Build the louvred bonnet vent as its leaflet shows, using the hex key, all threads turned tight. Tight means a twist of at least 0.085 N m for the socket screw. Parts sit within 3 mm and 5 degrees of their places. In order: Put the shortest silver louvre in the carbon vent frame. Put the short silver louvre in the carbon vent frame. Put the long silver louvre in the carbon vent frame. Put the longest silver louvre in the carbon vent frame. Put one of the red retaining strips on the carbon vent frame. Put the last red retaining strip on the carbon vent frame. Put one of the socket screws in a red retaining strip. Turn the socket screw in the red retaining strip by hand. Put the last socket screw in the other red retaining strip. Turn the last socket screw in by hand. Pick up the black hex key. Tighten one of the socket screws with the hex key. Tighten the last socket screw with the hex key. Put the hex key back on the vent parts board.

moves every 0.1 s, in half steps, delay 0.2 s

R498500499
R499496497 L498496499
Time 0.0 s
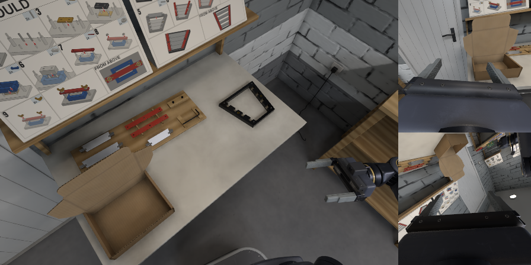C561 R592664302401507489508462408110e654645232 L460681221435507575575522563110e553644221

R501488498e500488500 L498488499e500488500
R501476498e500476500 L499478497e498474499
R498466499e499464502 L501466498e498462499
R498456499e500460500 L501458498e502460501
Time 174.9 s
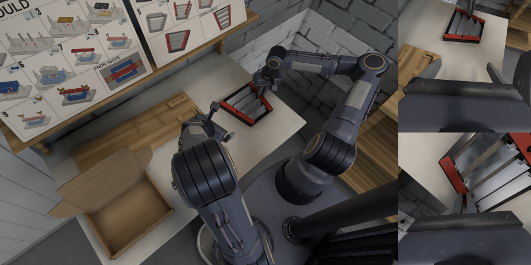C561 R585728427500600500400500509009e654650396 L531698365543571555579500438110e510596282

R501498496500616500500e492484499
R501498496500616500500
R501498496500616500500e492484499
R501498496500616500500
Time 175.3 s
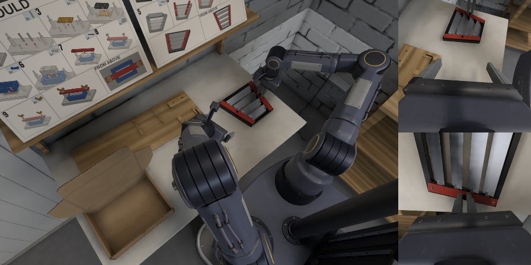C561 R585728427500600500451500587009e653646396 L531698365543571555579500438110e510596282

R499498497500618500500e492484499
R499498497500616500500
R499498497500618500500e490482499
R499498497500616500500
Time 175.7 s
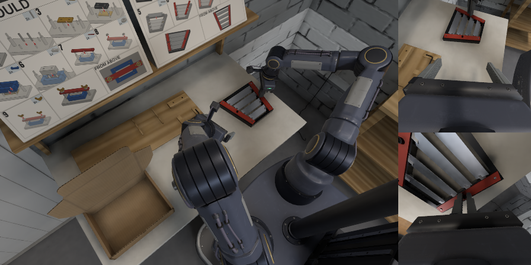C561 R585728427500600500533500594009e651642395 L531698365543571555579500438110e510596282

R499498496500616500500e488480498
R499498496500616500500
R499498496500616500500e489480496
R499498497500618500500
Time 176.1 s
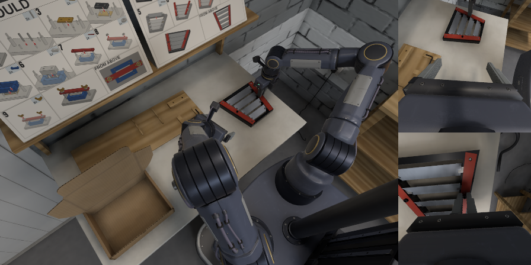C561 R585728427501600500588500548009e648637395 L531698365543571555579500438110e510596282

R499498497500614500500e489480496
R499498497502616501500
R499498497502616501500e485478495
R501498498500616500500
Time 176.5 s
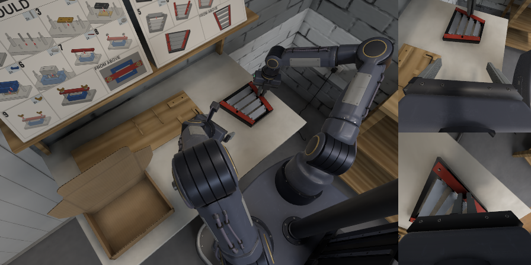C561 R585728427500600500589500455009e645632394 L531698365543571555579500438110e510596282

R501498498500616500500e485480495
R501498498502618501500
R501496498502616501500e483478494
R501496498500616500500
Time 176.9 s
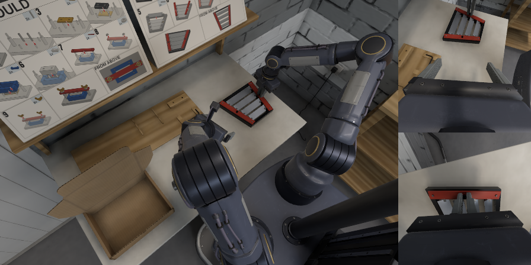C561 R585728427500600499535499406009e642627393 L531698365543571555579500438110e510596282

R501496498500602500500
R499498497500572500500e457464490
R499498496500548500500e428446481
R499498497501542498500e409440477
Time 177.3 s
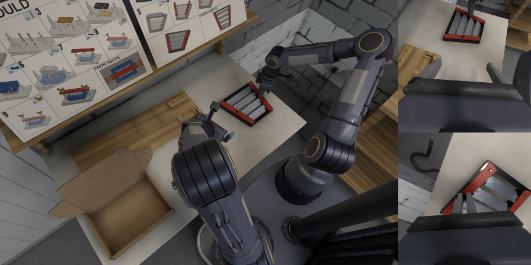C561 R585728427499600499456499410009e636622391 L531698365543571555579500438110e510596282

R501498498501542498500e409450477
R501496498502540501500e417460477
R503496499502526501500
R503496499501510498507
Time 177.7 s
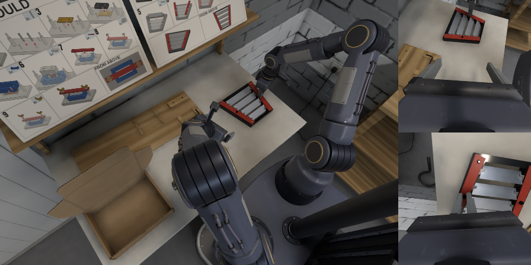C561 R584728427499600499431499427009e618611386 L531698365543571555579500438110e510596282

R503496499501502498500
hold
hold
hold
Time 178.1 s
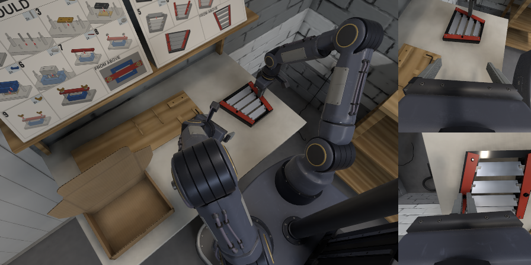C561 R584728427500600500428500431009e616610385 L531698365543571555579500438110e510596282

hold
hold
hold
R501498498500494500500e492500499
R501498498500456500500e492500499
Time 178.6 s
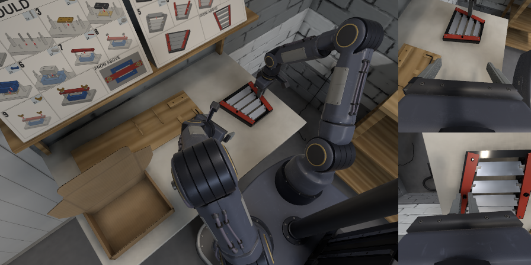C561 R585728427500600500428500431016e616610385 L531698365543571555579500438110e510596282

R499498497500414500500
R499498496500392500500
R501498496500386500500
R501498498500382500500
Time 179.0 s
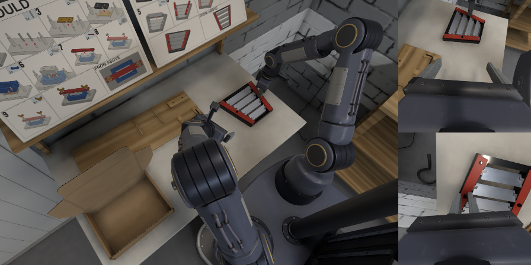C561 R584728427500600500471500404016e617610386 L531698365543571555579500438110e510596282

R501498498500382500500
R501498498500382500500e530516510
R501498498500384500500
R501498498500386500500
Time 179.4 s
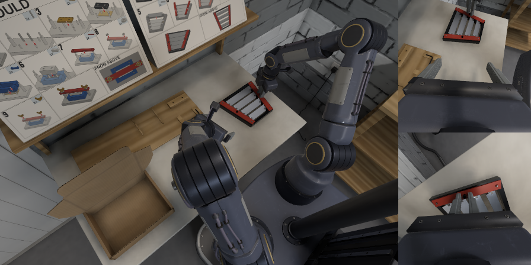C561 R585728427500600500545500411016e623613387 L531698365543571555579500438110e510596282

R499498497500384500500
R499498497500384500500e526518511
R501498498500384500500
R501500498500384500500
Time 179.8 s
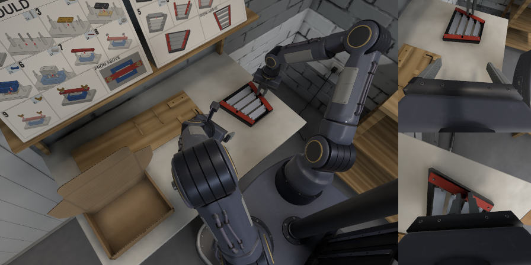C561 R584728427500600500597500475016e628616389 L531698365543571555579500438110e510596282

R501498496500386500500
R501498496500382500500e525522508
R501498498500382500500
R501500498501382498500
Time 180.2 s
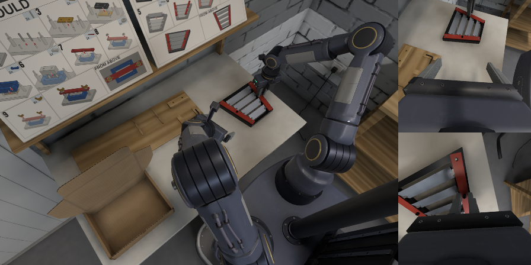C561 R585728427500600500577500564016e633619390 L531698365543571555579500438110e510596282

R499498497501382498500e522522509
R499498497500384500500
R501498498500384500500
R501498498500386500500
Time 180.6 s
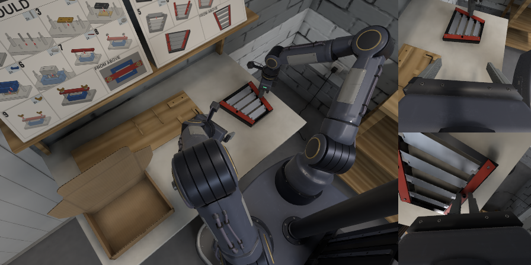C561 R585728427501600500511500599016e638624392 L531698365543571555579500438110e510596282

R499498496500384500500e521524507
R499498497500384500500
R501500498500386500500
R501498498500384500500e521526507
